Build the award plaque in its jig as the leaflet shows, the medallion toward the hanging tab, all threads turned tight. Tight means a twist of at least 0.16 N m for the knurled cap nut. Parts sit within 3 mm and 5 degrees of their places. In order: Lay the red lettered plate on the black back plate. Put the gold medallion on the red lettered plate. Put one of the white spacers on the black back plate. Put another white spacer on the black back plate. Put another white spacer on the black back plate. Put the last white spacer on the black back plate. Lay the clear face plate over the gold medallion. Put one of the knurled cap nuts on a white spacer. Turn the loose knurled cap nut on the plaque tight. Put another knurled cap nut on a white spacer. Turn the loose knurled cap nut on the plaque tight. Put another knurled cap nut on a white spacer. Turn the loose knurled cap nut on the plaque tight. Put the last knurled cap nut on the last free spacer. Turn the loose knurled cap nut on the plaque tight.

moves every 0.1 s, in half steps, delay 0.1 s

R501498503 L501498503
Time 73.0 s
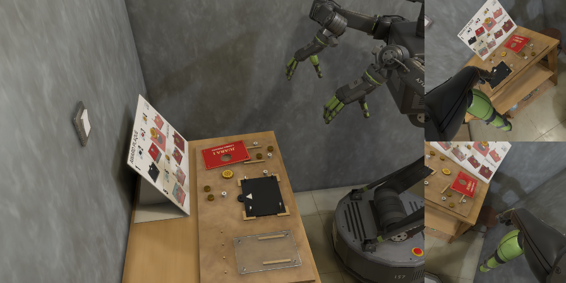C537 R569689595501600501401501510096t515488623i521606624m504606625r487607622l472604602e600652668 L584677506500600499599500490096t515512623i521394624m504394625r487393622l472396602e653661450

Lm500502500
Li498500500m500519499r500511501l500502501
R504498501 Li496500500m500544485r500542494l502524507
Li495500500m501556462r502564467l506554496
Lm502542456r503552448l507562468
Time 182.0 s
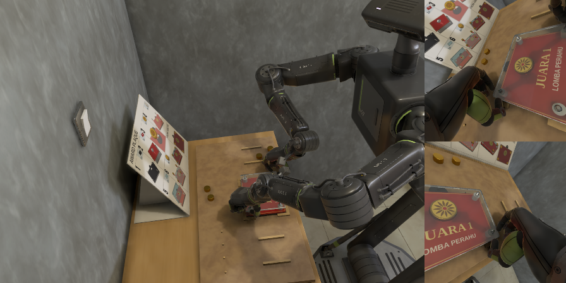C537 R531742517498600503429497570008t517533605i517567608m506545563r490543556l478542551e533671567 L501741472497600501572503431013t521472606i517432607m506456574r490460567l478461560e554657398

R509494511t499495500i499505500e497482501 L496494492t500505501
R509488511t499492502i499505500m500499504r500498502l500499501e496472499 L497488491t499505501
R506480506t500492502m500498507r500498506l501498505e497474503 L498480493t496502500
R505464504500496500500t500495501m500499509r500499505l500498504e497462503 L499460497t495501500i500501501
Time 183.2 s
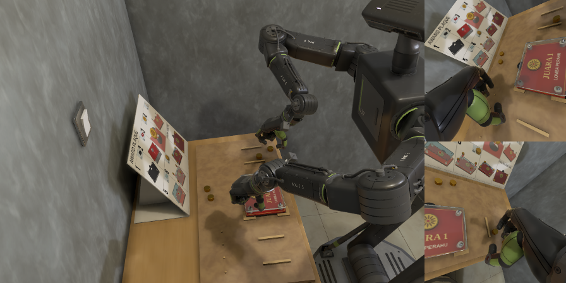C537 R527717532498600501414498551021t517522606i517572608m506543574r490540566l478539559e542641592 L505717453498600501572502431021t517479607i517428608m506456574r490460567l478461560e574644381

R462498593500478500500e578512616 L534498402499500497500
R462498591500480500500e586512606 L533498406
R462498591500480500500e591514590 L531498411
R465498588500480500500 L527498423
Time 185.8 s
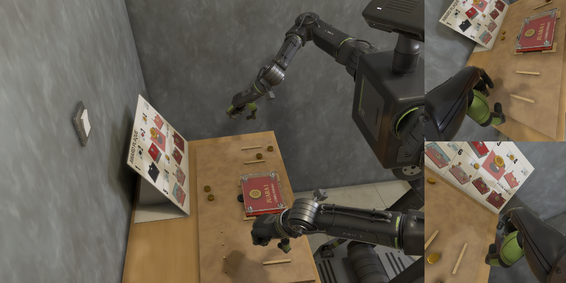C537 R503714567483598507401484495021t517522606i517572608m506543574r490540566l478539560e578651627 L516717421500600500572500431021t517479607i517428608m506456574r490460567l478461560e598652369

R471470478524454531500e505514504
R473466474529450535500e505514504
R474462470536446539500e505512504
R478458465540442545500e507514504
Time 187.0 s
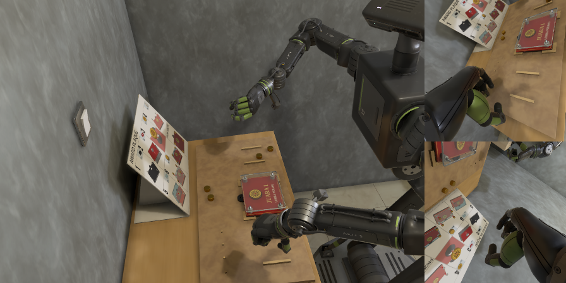C537 R497688539402507484517518403021t517522606i517572608m506543574r490540566l478539560e582658630 L516717421500600500572500431021t517479607i517428608m506456574r490460567l478461560e598652369

R556506457578436576500
R560520463580436577500
R562532470580436578500
R562540478580434578500
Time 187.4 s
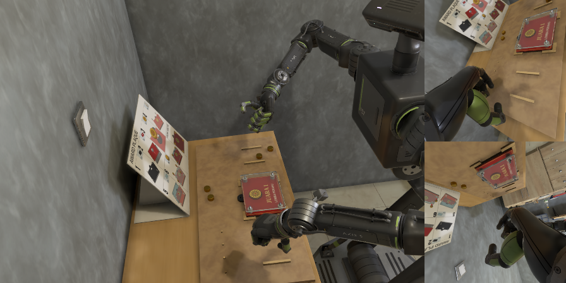C537 R511691529428479434526580446021t517522606i517572608m506543574r490540566l478539560e585661630 L516717421500600500572501431021t517479607i517428608m506456574r490460567l478461560e598652369

R558548489580432578500
R549552499580430577500
R536554512581430575500
R524552524580432572500
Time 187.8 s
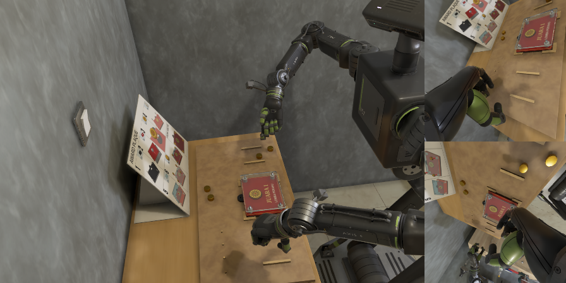C537 R523704528482503402482598507021t517522606i517572608m506543574r490540566l478539560e584661630 L516717421500600500572501431021t517479607i517428608m506456574r490460567l478461560e598652369

R511550537578436565500e489504494
R498546550577440561500e489506494
R487540561577444554500e490504497
R478530567573450547500e487502494
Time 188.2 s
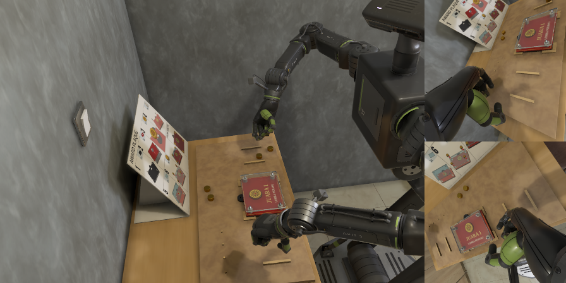C537 R524716539513557419431564534021t517522606i517572608m506543574r490540566l478539560e582662630 L516717421500600500572500431021t517479607i517428608m506456574r490460567l478461560e598652369

R473520569569456539500e490500497
R472510567565464534500e492504498
R471502564560470530500
R473496558555474524500
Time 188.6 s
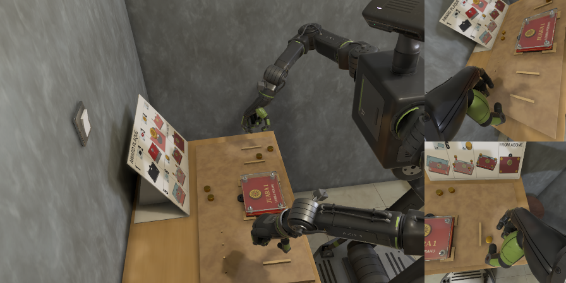C537 R518721555511591460409525532021t517522606i517572608m506543574r490540566l478539560e581662629 L516717421500600500572501431021t517479607i517428608m506456574r490460567l478461560e598652369

R474488553548480520500
R479486546541484515500
R485488539532488510500e497508497
R488488530525492508500e498508499
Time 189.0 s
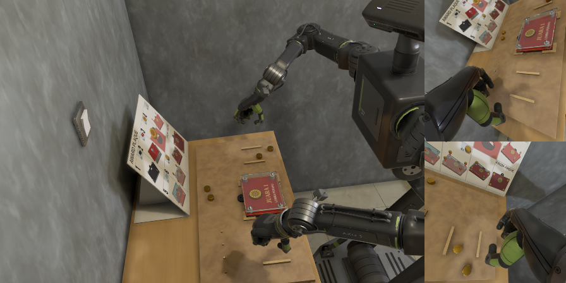C537 R512719567503600491403505524021t517522606i517572608m506543574r490540566l478539560e579663628 L516717421500600500572500431021t517479607i517428608m506456574r490460567l478461560e598652369

R493492521517496506500
R496492511511498504500
R501496504504498501500
R502498501
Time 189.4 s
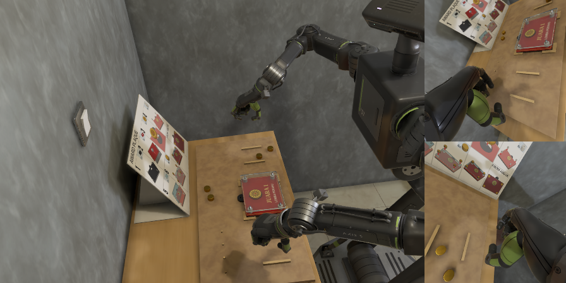C537 R511718570500600500402500521021t517522606i517572608m506543574r490540566l478539560e579663628 L516717421500600500572501431021t517479607i517428608m506456574r490460567l478461560e598652369

hold
hold
R511518480500492500500
R518538457500484500500
R523554442500474500500
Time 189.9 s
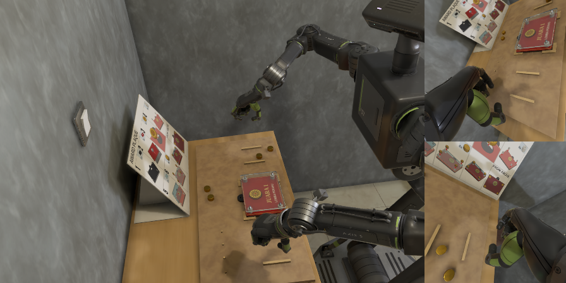C537 R512721567500600500401500517021t517522606i517572608m506543574r490540566l478539560e577664627 L516717421500600500572501431021t517479607i517428608m506456574r490460567l478461560e598652369

R527562437499466502500
R528568440499462502500
R523566449500464500500
R517558461500470500500
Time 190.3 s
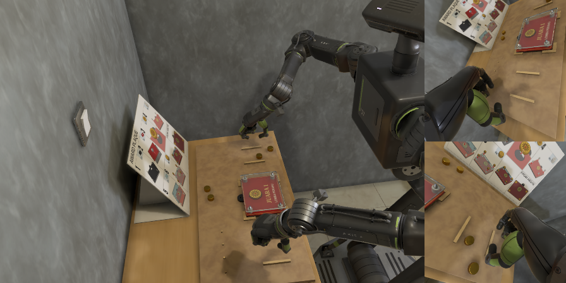C537 R517735554500600500400500491021t517522606i517572608m506543574r490540566l478539560e573670625 L516717420500600500572500431021t517479607i517428608m506456574r490460567l478461560e598652369

R512544475500478500500
R509524486
hold
hold
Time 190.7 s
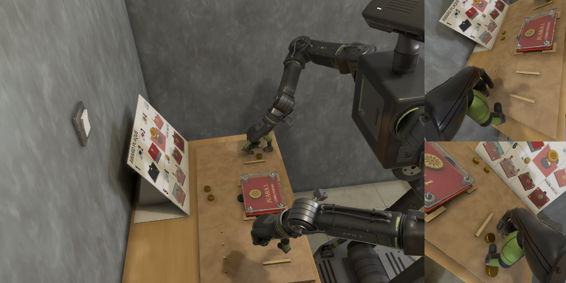C537 R519743549500600500402500479021t517522606i517572608m506543574r490540566l478539560e572673623 L516717421500600500572500431021t517479607i517428608m506456574r490460567l478461560e598652369

hold
R502500501
R502506501
R503508499499498502500
R503510499
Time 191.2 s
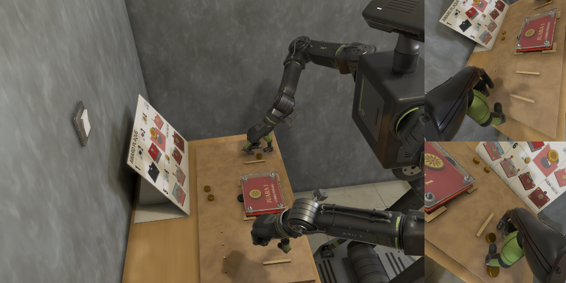C537 R519744549500600500402500479021t517522606i517572608m506543574r490540566l478539560e572674623 L516717420500600500572501431021t517479607i517428608m506456574r490460567l478461560e598652369

R502510501500500500500
R500510500
R500508500
R502508501
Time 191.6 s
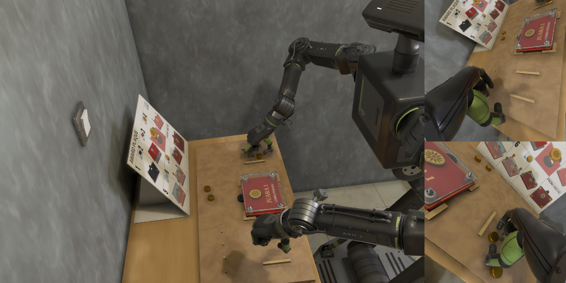C537 R519746549500600500402500478021t517522606i517572608m506543574r490540566l478539560e572675623 L516717420500600500572501431021t517479607i517428608m506456574r490460567l478461560e598652369

R502506501
R502504501
R502502501
R502504501
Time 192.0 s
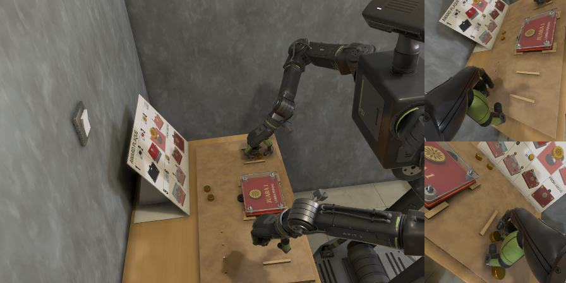C537 R519748549500600500402500478021t517522606i517572608m506543574r490540566l478539560e571676622 L516717421500600500572501431021t517479607i517428608m506456574r490460567l478461560e598652369

R502504501
R502498501
hold
hold
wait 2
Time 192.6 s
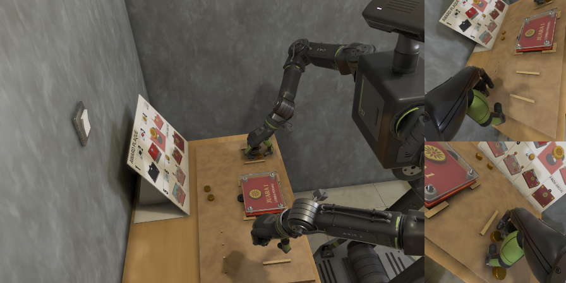C537 R519748549500600500402500478021t517522606i517572608m506543574r490540566l478539560e571676622 L516717421500600500572501431021t517479607i517428608m506456574r490460567l478461560e598652369

hold
R503496503t500503500i500496500
R503494503t501509500i501493500
Rt500503500i500497499m500500499r500500499l501500499
Rt500504499i501496498m500500497r500500497l501500497
Rt500505500i501495500m500500501r500500501l501500500
